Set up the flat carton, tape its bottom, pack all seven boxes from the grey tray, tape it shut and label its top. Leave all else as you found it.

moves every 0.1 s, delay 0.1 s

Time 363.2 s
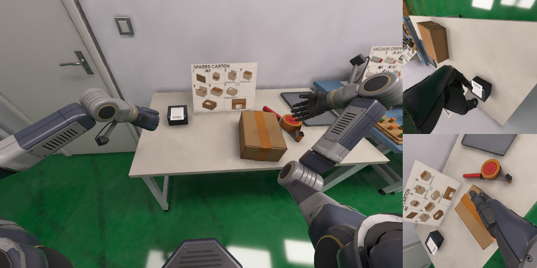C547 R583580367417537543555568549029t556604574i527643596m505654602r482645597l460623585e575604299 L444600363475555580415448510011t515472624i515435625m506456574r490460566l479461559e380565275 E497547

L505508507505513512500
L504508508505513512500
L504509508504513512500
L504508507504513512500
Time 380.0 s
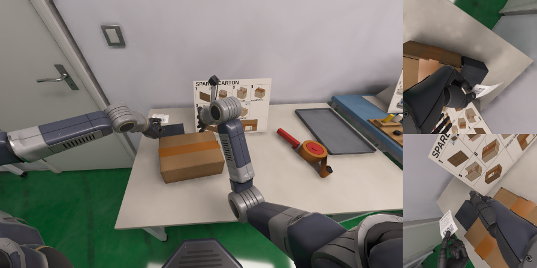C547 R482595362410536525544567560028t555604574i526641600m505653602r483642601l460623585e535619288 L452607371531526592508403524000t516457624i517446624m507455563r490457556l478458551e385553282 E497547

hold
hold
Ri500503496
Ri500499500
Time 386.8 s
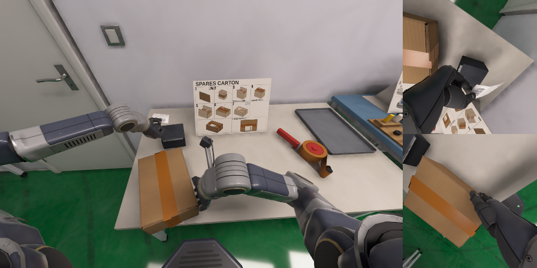C547 R479613290412547489542585532030t555604574i527643597m505653602r480645598l460623585e574611294 L452607371531526591508403525000t515458623i517447624m507455563r490457556l478458551e385554282 E497547

R478498498500507503500r502498502e472509499
R483497498500504502500e473514492
R494494498501499501500e485510493
R510488499505492501500m500500501r502499502
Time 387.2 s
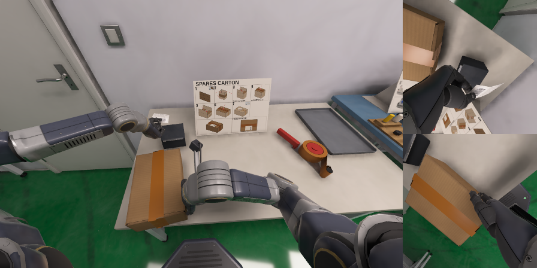C547 R471612290411545496542586527030t555604574i527643597m505653602r481644598l460623585e561614295 L452607371531526591508403525000t515458624i517447624m507455563r490457556l478458551e385554282 E497547

R520483499508487501500r502499501
R522479501511486502500m499500500r500501499
R520477502512486503500m500500499r499501498
R518477502512487504500e525486505
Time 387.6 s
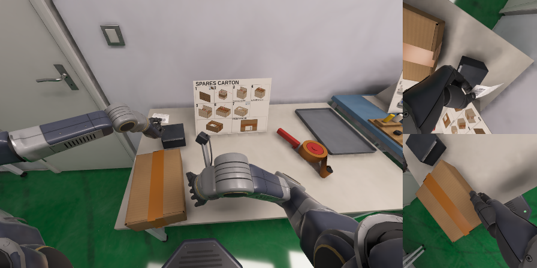C547 R478604290412544486534582546030t555604574i527643597m504653603r483644599l460623585e565613295 L452607371531526591508403525000t515458624i517447624m507455563r490457556l478458551e385553282 E497547

R517477502512487504500m500500499e527486504
R517479503512487503500e524491498
R516483506511486503500e523498490
R514491510511486504500e524506481
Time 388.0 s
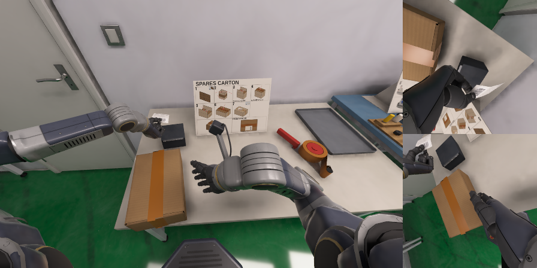C547 R485595291413543476519574565030t555604574i527643597m504653602r482644598l460623585e576608296 L452607371531526591508403525000t515458624i517447624m507455563r490457556l478458551e385554282 E497547

R513496513510486504500e522511475
R513498514510485504500e518511474
R513498515510485504500
R512498514510485504500
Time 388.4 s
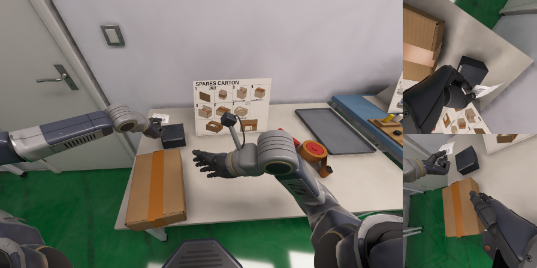C547 R491593297417543464499563577030t555604574i527643597m504653601r482644598l460623585e585611287 L452607371531526591508403525000t515458624i517447624m507455563r490457556l478458551e385553282 E497547

R512498514510485503500
R512498514511486503500
R510498511509489503500
R505499505504494502500
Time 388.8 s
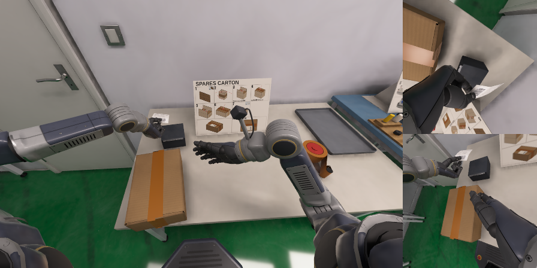C547 R496592303424545453479550584030t555604574i527643597m504653601r482644598l460623585e588613280 L452607371531526591508403525000t515458624i517447624m507455563r490457556l478458551e385554282 E497547

hold
hold
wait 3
R499500499
hold
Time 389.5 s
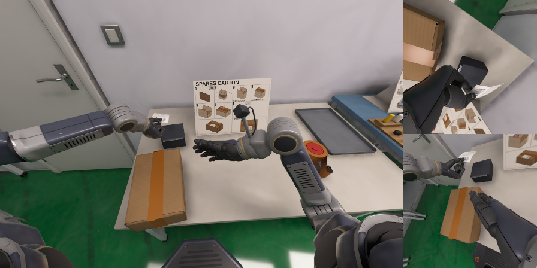C547 R497592304425545452475549584030t555604574i527643597m504653601r482644598l460623585e589614279 L452607371531526591508403525000t515458624i517447624m507455563r490457556l478458551e385553282 E497547

hold
hold
B497500500
B488501500
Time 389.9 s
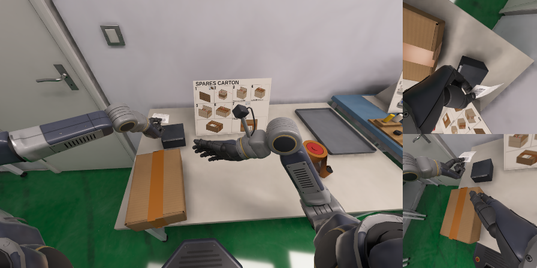C547 R497592304425545452475549584030t555604574i527643597m504653601r482644598l460623585e589614279 L452607371531526591508403525000t515458624i517447624m507455563r490457556l478458551e385553282 E497547

B475501500
B461502500
B450503501
B443503501
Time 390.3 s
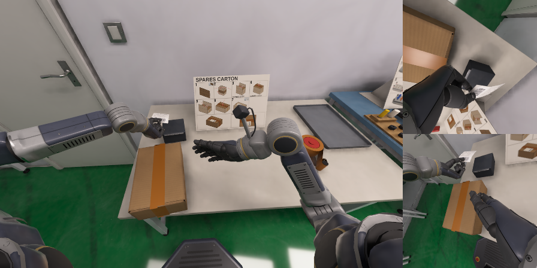C547 R497592303425545452475549584030t555604574i527643597m504653601r482644598l460623585e589614280 L452607370531526591508403525000t515458624i517447624m507455563r490457556l478458551e384553283 E497547

B440503500
B440504500
B444503500
R500500500 B451503501
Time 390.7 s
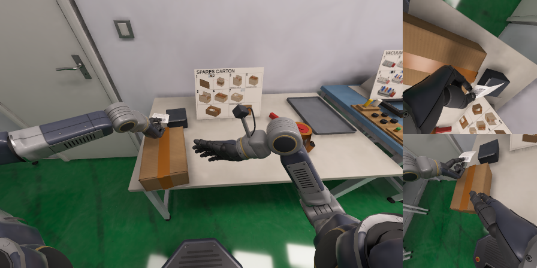C547 R497592304425545452475549584030t555604574i527643597m504653601r482644598l460623585e589614283 L452607371531526592508403524000t515458624i517447624m507455563r490457556l478458551e385553286 E497547

B460502501
B472502500
B487501500
hold
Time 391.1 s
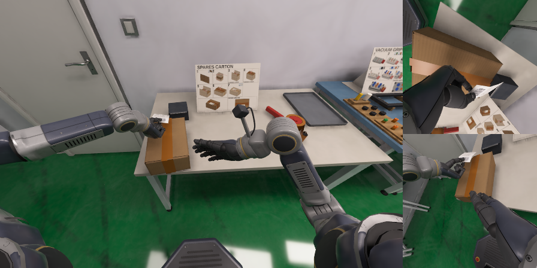C547 R497592305425545452475548584030t555604574i527643597m504653601r482644598l460623585e589614282 L452607372531526592508403524000t515458624i517447624m507455563r490457556l478458551e385554285 E497547

hold
hold
hold
hold
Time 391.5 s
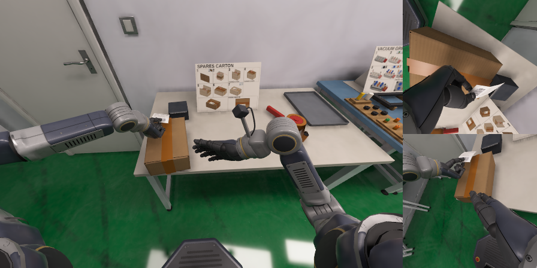C547 R497592304425545452475549584030t555604574i527643597m504653601r482644598l460623585e589614278 L452607371531526591508404525000t515458624i517447624m507455563r490457556l478458551e385554281 E497547

hold
hold
hold
hold
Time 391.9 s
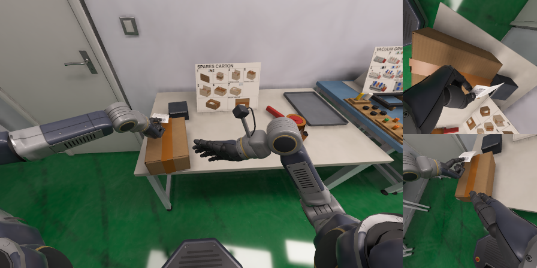C547 R497592304425545452475549584030t555604574i527643597m504653601r482644598l460623585e589614279 L452607371531526591508403525000t515458624i517447624m507455563r490457556l478458551e385553282 E497547

R499503509506494499500 L500499496
R497506520511489499500 L500499492500499499500
R497507525513487499500 L499499492
R497507526513487499500 L500500492500499499500
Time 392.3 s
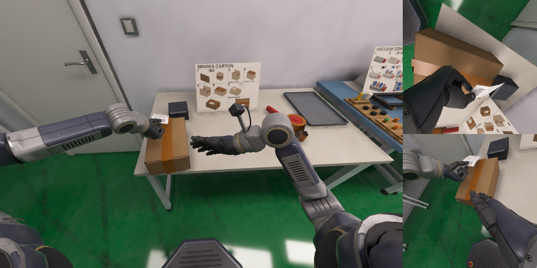C547 R496594310431551449467540585030t555604574i527643597m504653601r482644598l460623585e588613281 L452607369530526592507403525000t515458624i517447624m507455563r490457556l478458551e384554281 E497547

R497508525513487498500 L500499492
R497507524514487498500 L500499492500500499500
R497507523514487499500 L499499492500500499500
R497507524513487499500 L500500492500499498500
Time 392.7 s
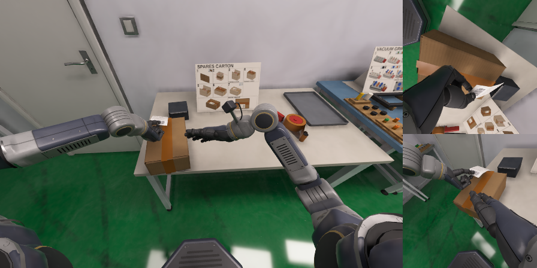C547 R495598321443563447450524583030t555604574i527643597m504653601r482644598l460623585e587609287 L452607366530526592506403525000t515458624i517447624m507455563r490457556l478458551e383554279 E497547

R497508524513487499500 L500499492
R497507524513487499500e496488515 L500499492500499499500
R497507523513487499500 L500499492
R497507523514487498500 L499499492500499499500
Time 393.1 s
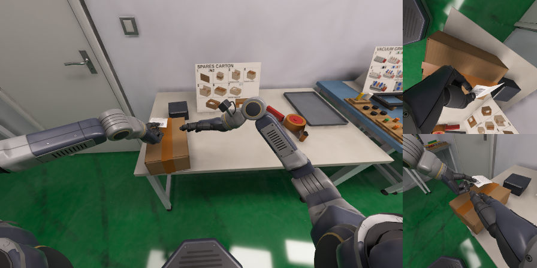C547 R494602332455574450434510574030t555604574i527643597m504653601r482644598l460623585e585605293 L452607363529525592504403525000t515458624i517447624m507455563r490457556l478458551e381554277 E497547

R497508523514488498500 L499499492
R497507523513487499500 L500500492500500499500
R497507523513487499500 L500500492500500499500
R497508523514487499500 L500500492500499499500
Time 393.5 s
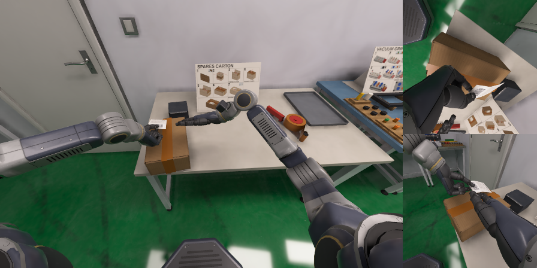C547 R493606343466584458420498560030t555604574i527643597m504653601r482644598l460623585e581600300 L451607360529525592502403525000t515458624i517447624m507455563r490457556l478458551e380555275 E497547

R497508523514487499500 L500499492500499499500
R498507523514487499500 L500499492500499499500
R498507522513487498500 L500499492500499499500
R497508522513487498500e488486512 L500500492500499499500
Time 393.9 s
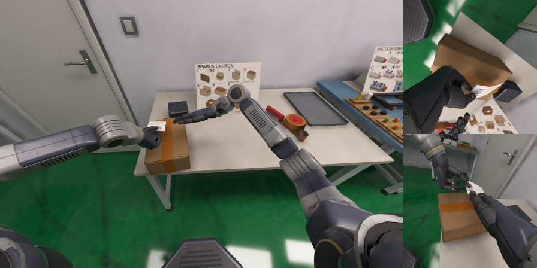C547 R492610354475592470410490542030t555604574i527643597m504653601r482644598l460623585e576596305 L451607357528524593500403525000t515458624i517447624m507455563r490457556l478458551e379555272 E497547

R497508522514487499500e488487511 L500500492
R498508523514487499500 L500499492500500499500
R498508523513487499500 L500499492500499498500
R498508522513487499500 L500499492
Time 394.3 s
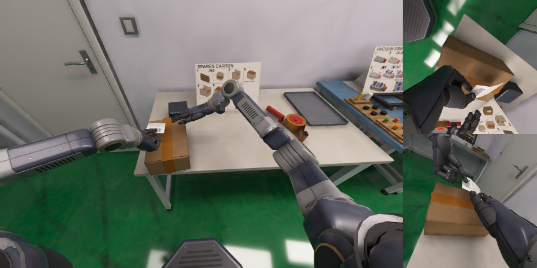C547 R491614365482597484403486520030t555604574i527643597m504653601r482644598l460623585e570590310 L451607354528524593498403526000t515458624i517447624m507455563r490457556l478458551e378556270 E497547

R498508522514487499500 L500500492500499499500
R496508520513488498500 L500501492
R490509510508493499500 L500505495497500499500
R483510500 L500510499495500499500
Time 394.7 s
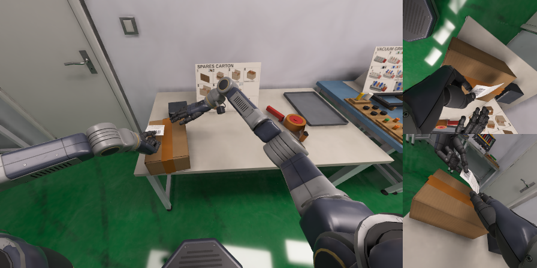C547 R489618374486599499401486500030t555604574i527643597m504653601r482644598l460623585e562585314 L450608351527524593496404526000t515458624i517447624m507455563r490457556l478458551e377557268 E497547

R480512495 L501513501494500499500
R479512495 L501513500494500499500
R479511495 L500513500494500499500
R480511494 L501513500494500499500t503493498
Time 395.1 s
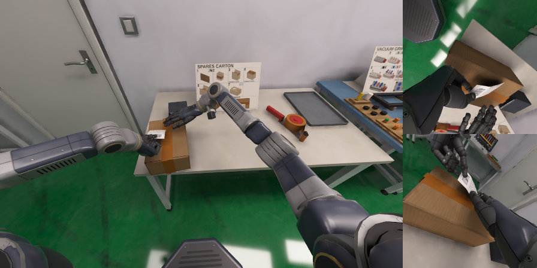C547 R480623373486599500401486499030t555604574i527643597m504653601r482644598l460623585e556587314 L450614351527532591494406535000t515458624i517447624m507455563r490457556l478458551e378557269 E497547

R483512495 L501511500495500500500
R487514496 L501508500496500500500e502499506
R493516498 L501504500e501499504
R498518498 L501500500499500500500e500500502
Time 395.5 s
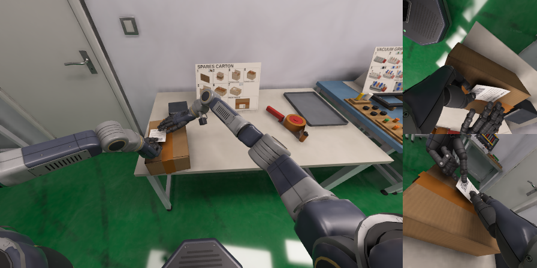C547 R473630372486599500401486499030t555604574i527643597m504653601r482644598l460623585e551589313 L450619351528538588494409541000t515458624i517447624m507455563r490457556l478458551e379559272 E497547

R501520498 L501499499e501501502
R501518498m500499502 Le501499502
R502513499
hold
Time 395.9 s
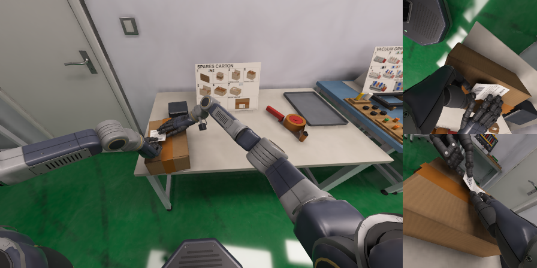C547 R472635372483599500401483499033t555604574i527646594m505657597r482646595l460623585e550591312 L450618352528539588494409542000t516458624i517447624m507455563r490457556l478458551e379558272 E497547

Ri500497504m499496505 L500500499
Rm499495506
R501507498i499496505m499495507r500498503 Lt501494498i501507497
Rr500497504 Lt500498499i500502499
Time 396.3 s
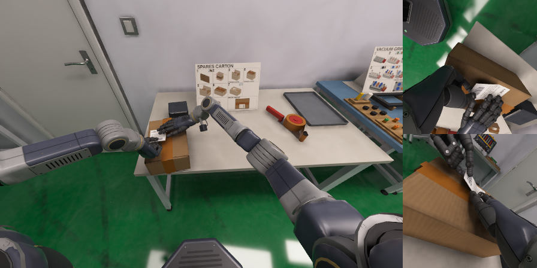C547 R473636373481598501402481499033t555604574i527646594m505658596r482647595l460623585e550592312 L450619352528539588494409542000t516458624i517447624m507455563r490457556l478458551e379558273 E497547

Rm499493508r500496505 Lt500501500i500499500
Ri499495505m498493508 Lt500502500i500498500
Ri499495506m498493508 Lt500504500i499497500
Ri499495506m498491510r500496505 Lt500505500i499496500
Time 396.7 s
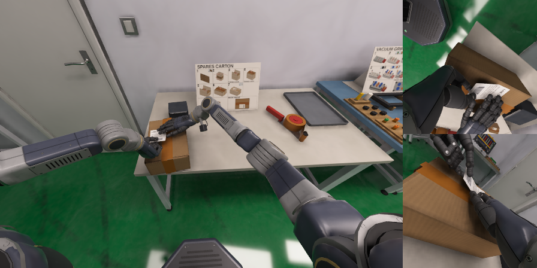C547 R472635373481598501402481499032t555604574i527645595m505657598r482646596l460623585e550592312 L450619352528539588494409542000t516459624i516445624m507455563r490457556l478458551e379558273 E497547

Ri499495506 Lt500512501i499488501m500501505r500502504l500502504
Rm498491511 Li499486501m500501504r500501504l500501503
Ri499495506m498491511r501498502 Lt500508500i499486501m500501508r500502507l501502506
Rm498489511r501498502 Li499491500
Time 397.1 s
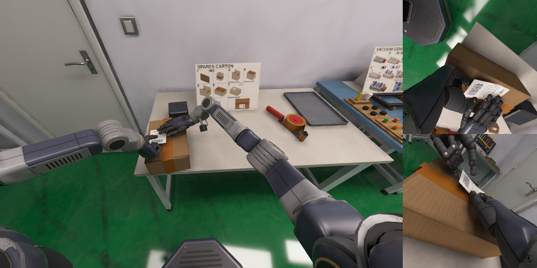C547 R472635373481598501402481499031t555604574i527644596m505656599r482645597l460623585e550592312 L450619352528538588494409542011t515470625i516433625m507456567r490459560l478460554e379558273 E497547

Rm498489511 Lm500500506r500501505l500500503
Ri500496504r501497503 Li499493500m500500502r500500502l500500502
Lm499500502r500500502l500500502
Rm499489511 Li498494501
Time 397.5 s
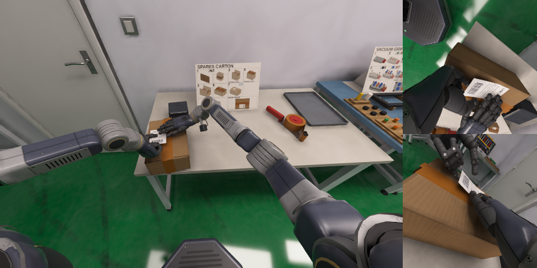C547 R472635373480598501402480499031t555604574i527643597m504655600r482644598l460623585e550592312 L450618352528538588494409541014t515472624i516431625m507457573r490460565l478461558e379558273 E497547

Ri500495504m499489512 L501502498
Rm499488512 L502501493m500500501
L503501488
Ri499494506m498488512 L504500480
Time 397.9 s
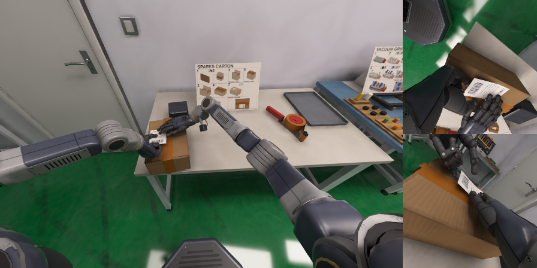C547 R472635372480598501402480499030t555604574i527642597m505655600r483644598l460623585e550592312 L450618351528538588494409541015t515473624i515430626m506457574r490460566l478461559e379558272 E497547

R504509498499500493500i499495505m497488512 L504500472i499496500
L506501462i499497501
Rm498487513r501499502 L508503452
Ri499496505 L509504447i500498500
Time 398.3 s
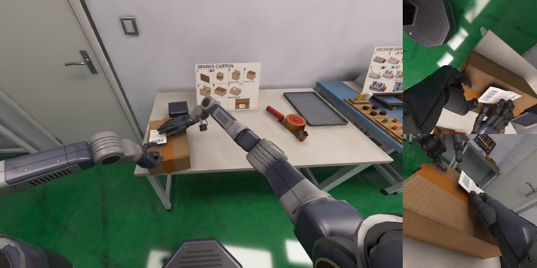C547 R472635373481598501402481499030t555604574i527642597m505654600r482644598l460623585e550592312 L452618338528538588494409541015t515473624i514429626m506457574r490460566l478461559e376558267 E497547

Rr501499501 L508507449i500499500
Rr501497503 L505525469i501504499
Ri500496505m498486514r501497502 L502542490i500506499
Ri500497504r501499501 L501540504
